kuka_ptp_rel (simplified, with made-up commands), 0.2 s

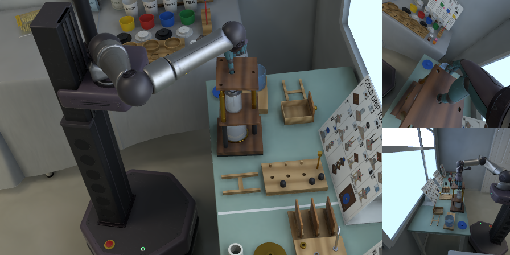R joints 54 74 94 101 -43 68 -57, 464 95 330, 0 0 -100, -15 99 0, 63, tips 15 8 125, 24 86 125, 6 86 125, -10 43 56, -22 42 51. Torso joints 784. Base. Camera 726 -1293 1490, -21 66 -72, 97 20 -10

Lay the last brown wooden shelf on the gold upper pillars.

PTP_REL {A1 0.36, A2 -0.09, A3 0.10, A4 0.57, A5 -0.41, A6 -0.54, A7 -0.07}
GRIP(47.9)
